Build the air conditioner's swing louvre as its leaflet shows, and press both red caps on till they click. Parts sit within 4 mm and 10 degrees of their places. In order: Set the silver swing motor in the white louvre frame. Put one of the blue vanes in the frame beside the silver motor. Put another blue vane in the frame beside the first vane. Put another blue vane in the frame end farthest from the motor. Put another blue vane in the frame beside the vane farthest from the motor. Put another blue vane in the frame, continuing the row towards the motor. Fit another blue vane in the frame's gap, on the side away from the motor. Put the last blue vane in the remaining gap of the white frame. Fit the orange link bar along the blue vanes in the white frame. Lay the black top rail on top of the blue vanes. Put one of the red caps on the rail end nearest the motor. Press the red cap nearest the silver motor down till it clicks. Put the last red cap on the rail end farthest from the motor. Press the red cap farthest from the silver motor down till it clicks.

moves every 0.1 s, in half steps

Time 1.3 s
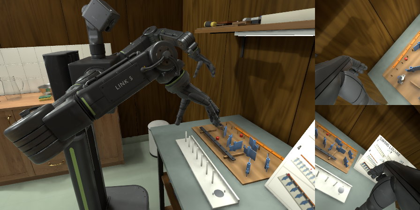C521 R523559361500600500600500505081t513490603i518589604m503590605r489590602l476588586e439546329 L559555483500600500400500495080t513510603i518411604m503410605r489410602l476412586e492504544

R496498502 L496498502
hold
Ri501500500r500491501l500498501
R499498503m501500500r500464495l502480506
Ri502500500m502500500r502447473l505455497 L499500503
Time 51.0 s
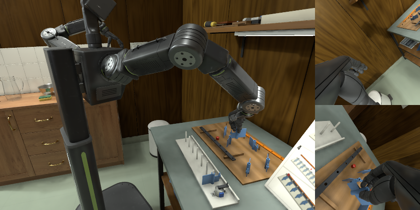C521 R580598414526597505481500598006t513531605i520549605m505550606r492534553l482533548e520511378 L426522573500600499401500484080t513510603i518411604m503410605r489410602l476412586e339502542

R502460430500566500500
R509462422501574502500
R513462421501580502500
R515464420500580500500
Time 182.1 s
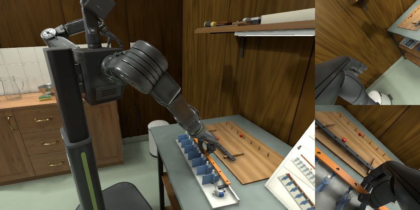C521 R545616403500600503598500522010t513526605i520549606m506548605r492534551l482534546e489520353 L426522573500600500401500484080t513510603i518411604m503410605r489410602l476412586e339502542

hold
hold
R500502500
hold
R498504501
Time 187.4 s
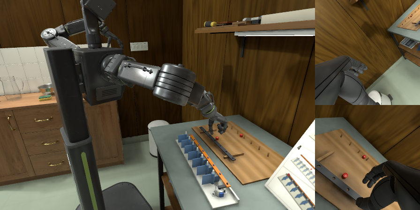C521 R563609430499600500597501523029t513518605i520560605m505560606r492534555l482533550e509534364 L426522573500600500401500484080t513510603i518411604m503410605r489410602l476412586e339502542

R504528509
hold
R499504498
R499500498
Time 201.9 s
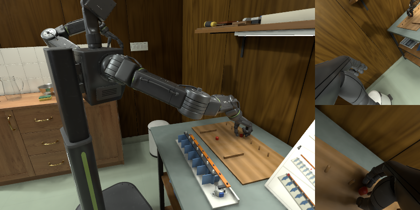C521 R602625448500600500600500504028t513519604i520559605m505560605r492534556l482533550e528558394 L426522573500600499401500484080t513510603i518411604m503410605r489410602l476412586e339502542

hold
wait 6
Rt500504500i500495500m500495500
hold
Rt500504500i500495500m500495500
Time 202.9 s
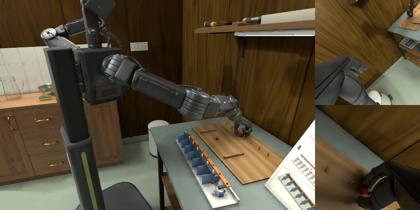C521 R602625448500600500600500504022t513522604i520556605m505556605r492534556l482533550e528559394 L426522573500600499401500484080t513510603i518411604m503410605r489410602l476412586e339502542

Rt500503500i500495500m500495500
Rt500503500i500495500m500495500
Rt500503500i500495500m500495500
Rt500503500i500494500m500495500
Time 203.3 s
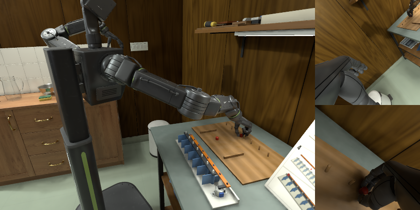C521 R602625448500600500600500504013t513525604i520550606m505550605r492534556l482533550e528559394 L426522573500600499401500484080t513510603i518411604m503410605r489410602l476412586e339502542

Rt500504500i500494500m500495500
Rt500499500i500494500m500497500
Rt500503499i500498499m500499499r500500499l500500499
R497494499r500500498
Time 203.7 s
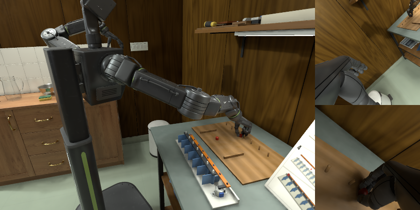C521 R602625448500600500600500504010t513524605i520546606m505547606r492534556l482533550e528558394 L426522573500600499401500484080t513510603i518411604m503410605r489410602l476412586e339502542

R497486499i499501499l500500498
R497472499r500500498
R499458498
R499446498
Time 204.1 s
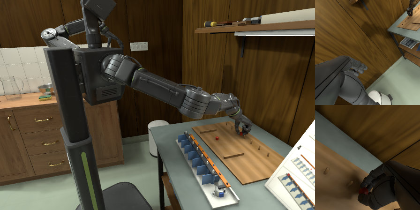C521 R602621448500600500600500504010t513525604i520548606m505548605r492534553l482533548e528557393 L426522573500600499401500484080t513510603i518411604m503410605r489410602l476412586e339502542

R500438500
R498440501
R497452499
R497466499
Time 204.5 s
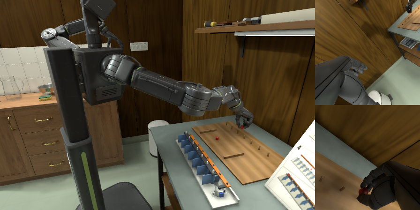C521 R602612448500600500600500504010t513526604i519548606m505548605r492534553l482533548e528554391 L426522573500600499401500484080t513510603i518411604m503410605r489410602l476412586e339502542

hold
hold
hold
hold
R488488484
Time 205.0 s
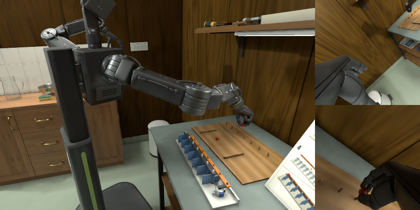C521 R602610448500600500600500504010t513526604i519548606m505548605r492534553l482533548e528553391 L426522573500600499401500484080t513510603i518411604m503410605r489410602l476412586e339502542

R473480466500498500500
R452476437
R434480414500496500500
R418488393500494500500
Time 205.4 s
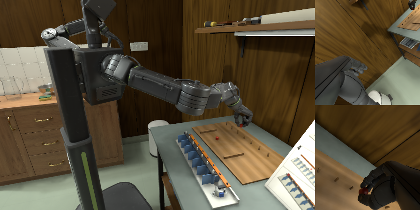C521 R595607439501600500600499505010t513526604i519548606m505548605r492534553l482533548e523549381 L426522573500600499401500484080t513510603i518411604m503410605r489410602l476412586e339502542

R407494380500492500500
R400498375498492501500
R397498374498492501500
R397498374499492503500e406398430
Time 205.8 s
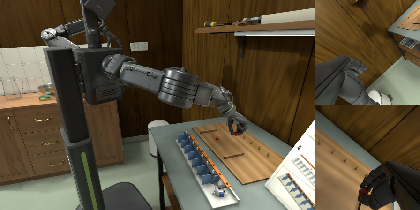C521 R580606419502600499600498510010t513526604i519548606m505548605r492534553l482533548e510534364 L426522573500600499401500484080t513510603i518411604m503410605r489410602l476412586e339502542

R398498371499492503500e401402441
R398500371501492502500e398406454
R397500370499492503500e396414464
R399500373499492503500e398422473
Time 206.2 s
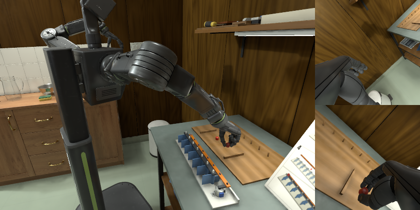C521 R564606398502600499599498515010t513526604i519548606m505548605r492534553l482533548e493518355 L426522573500600499401500484080t513510603i518411604m503410605r489410602l476412586e339502542

R401500377498494501500e402436481
R411500390500494500500e409450486
R421502405500494500500
R442510430
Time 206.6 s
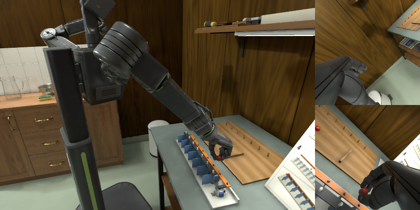C521 R549606379503600498598498518010t513526604i519548606m505548605r492534553l482533548e477510352 L426522573500600499401500484080t513510603i518411604m503410605r489410602l476412586e339502542

R462518454
R482518476499498503500
hold
hold
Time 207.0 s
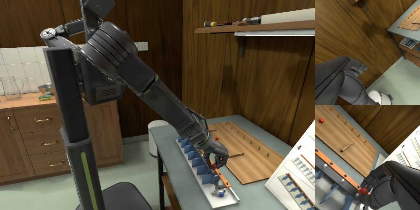C521 R544608373502600498598498520010t513526604i519548606m505548605r492534553l482533548e473510352 L426522573500600500401500484080t513510603i518411604m503410605r489410602l476412586e339502542

R498500501
hold
hold
R499502503499500498500
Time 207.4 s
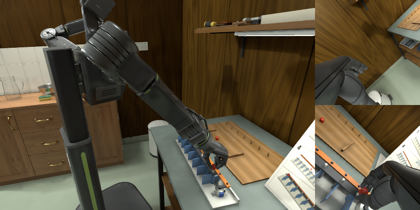C521 R543608373502600498598499520010t513526604i519548606m505548605r492534553l482533548e473510352 L426522573500600500401500484080t513510603i518411604m503410605r489410602l476412586e339502542

R497504504496500497500
R497504504
R499504503
R498506501
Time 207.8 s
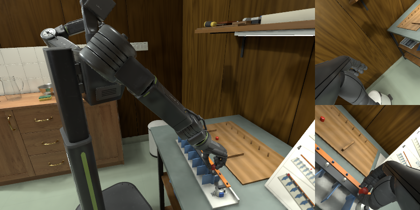C521 R543609374503600496598498520010t513526604i519548606m505548605r492534553l482533548e472512351 L426522573500600500401500484080t513510603i518411604m503410605r489410602l476412586e339502542

R500508500
R500510500
R500512500
hold
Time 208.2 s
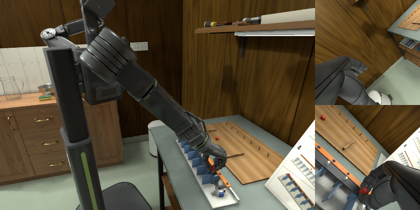C521 R543611374503600496598498520010t513526604i519548606m505548605r492534553l482533548e472513351 L426522573500600500401500484080t513510603i518411604m503410605r489410602l476412586e339502542

hold
hold
hold
R500498500
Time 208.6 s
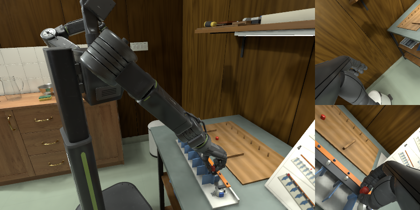C521 R543611374503600496598498520010t513526604i519548606m505548605r492534553l482533548e472514350 L426522573500600500401500484080t513510603i518411604m503410605r489410602l476412586e339502542

R500494500
R500492500
R500492500
hold
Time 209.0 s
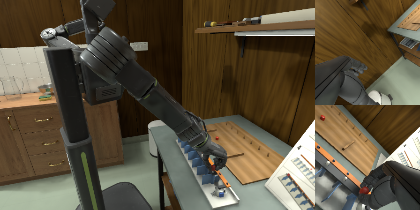C521 R543610374503600496598498520010t513526604i519548606m505548605r492534553l482533548e472513351 L426522573500600500401500484080t513510603i518411604m503410605r489410602l476412586e339502542

R498496501
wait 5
R501500502
R503500501
hold
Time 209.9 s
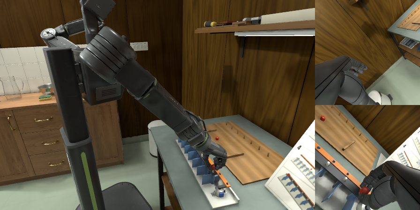C521 R543610374503600496598498520010t513526604i519548606m505548605r492534553l482533548e472513351 L426522573500600500401500484080t513510603i518411604m503410605r489410602l476412586e339502542

hold
hold
R500500500505500502500
R502500499510500502500
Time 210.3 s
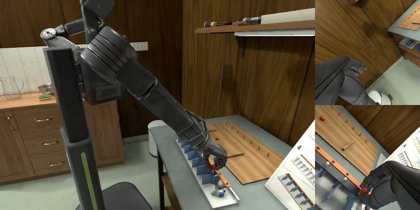C521 R543610374502600498598498520010t513526604i519548606m505548605r492534553l482533548e473512351 L426522573500600500401500484080t513510603i518411604m503410605r489410602l476412586e339502542

R503500496514500502500
R503500496516500501500
R502500495516500501500
R501500497514500502500
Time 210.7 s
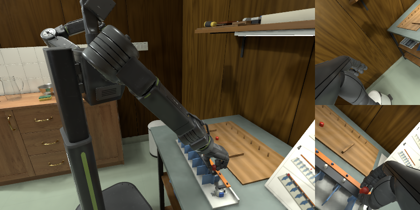C521 R544610373502600507598497520010t513526604i519548606m505548605r492534553l482533548e473512351 L426522573500600500401500484080t513510603i518411604m503410605r489410602l476412586e339502542

R501502497510502502500
R500504500
R500506500
R500508500
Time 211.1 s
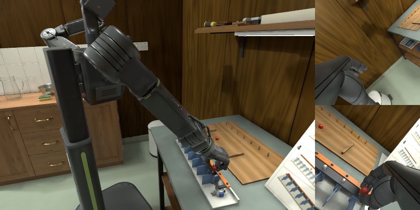C521 R544611373501599510598497519010t513526604i519548606m505548605r492534553l482533548e474512351 L426522573500600500401500484080t513510603i518411604m503410605r489410602l476412586e339502542

R500510500
R500512500
R501510502
hold
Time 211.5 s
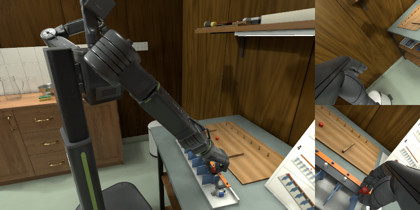C521 R544613373501599510598497519010t513526604i519548606m505548605r492534553l482533548e474514351 L426522573500600500401500484080t513510603i518411604m503410605r489410602l476412586e339502542

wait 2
Rt500502500
Rt500501500
Rt500499500i500501500m500501500
Rt500499500i500502500m500502500
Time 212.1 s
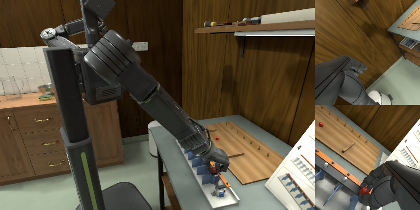C521 R544613373501599510598497519010t513525604i519547605m505548605r492534553l482533548e474514351 L426522573500600500401500484080t513510603i518411604m503410605r489410602l476412586e339502542

Rt500498500i500503500m500503500
Rt500497500i500503500m500503500
Rt500494500i500507500m500507500
Rt500496500i500508500m500507500r500500501l500500501
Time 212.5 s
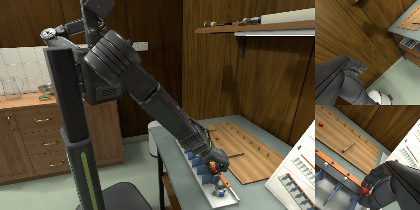C521 R544613373501599510598497519018t513521604i519552605m505552605r492534553l482533548e474514351 L426522573500600500401500484080t513510603i518411604m503410605r489410602l476412586e339502542

Rt500499500r500500502
Rl500500501
R498496501l501500501
R498488501498500501500m500501500r500500501
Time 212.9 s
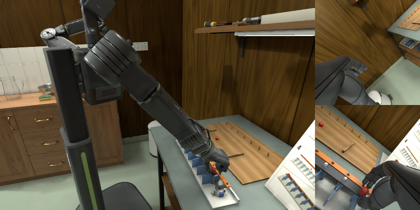C521 R544613373501599510598497519025t513520604i519558605m505558605r492534555l482533549e474514351 L426522573500600500401500484080t513510603i518411604m503410605r489410602l476412586e339502542

R500476500496500500500
R501468502491498500500l500500501
R506466504487498502500
R517476507487500502500
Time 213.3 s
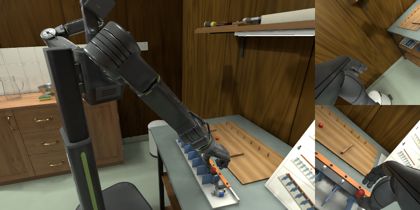C521 R544608373501600506598498519026t513520604i519558605m505558605r492534556l482533550e475509352 L426522573500600500401500484080t513510603i518411604m503410605r489410602l476412586e339502542

R527488509487500502500
R524500508
R515506504
R505512502
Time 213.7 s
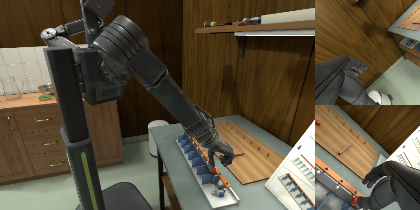C521 R548608374500600500598500520026t513520604i519558605m505558605r492534556l482533550e479508354 L426522573500600500401500484080t513510603i518411604m503410605r489410602l476412586e339502542

R500514500
R500518500
R500520500
R500520500t500501500
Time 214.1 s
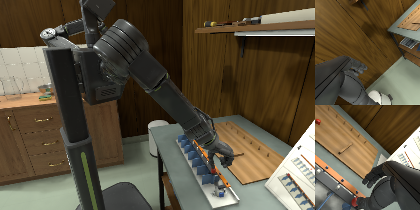C521 R548609374500600500598500519026t512519604i519558605m505558605r492534556l482533550e480509353 L425522573500600499401500484080t513510603i518411604m503410605r489410602l476412586e339502542

hold
R504518498t501501501
hold
hold
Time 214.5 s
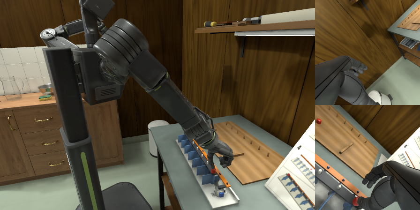C521 R547609375499600500598501519025t511520604i519558605m505558605r492534556l482533550e480509353 L425523573500600499401500484080t513510603i518411604m503410605r489410602l476412586e339502542

R505508496t502501501
R503498496
R504490498t503501501
R502486499
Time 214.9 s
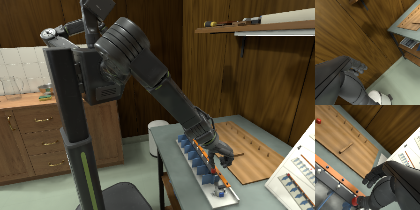C521 R548609374499600500598501520025t513521605i519558605m505558605r492534556l482533550e480508354 L426523573500600499401500484080t513510603i518411604m503410605r489410602l476412586e339502542

R483488497t501500500
R464492495t499499499
R466508494
R479520497
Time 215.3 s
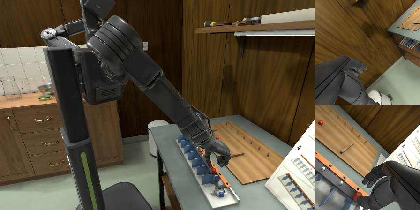C521 R545607374500600500598500520025t514521605i519558605m505558605r492534556l482533550e475508353 L426522573500600500401500484080t513510603i518411604m503410605r489410602l476412586e339502542

R493528499
R500528500
hold
hold
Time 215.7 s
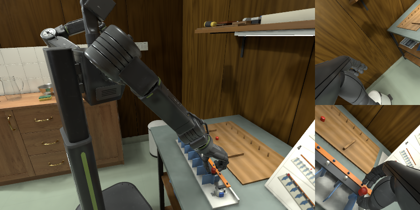C521 R543612373500600500598500519025t513520604i519558605m505558605r492534556l482533550e475512351 L426522573500600500401500484080t513510603i518411604m503410605r489410602l476412586e339502542

R498502501
hold
hold
hold
Rt500504500i500495500m500496500
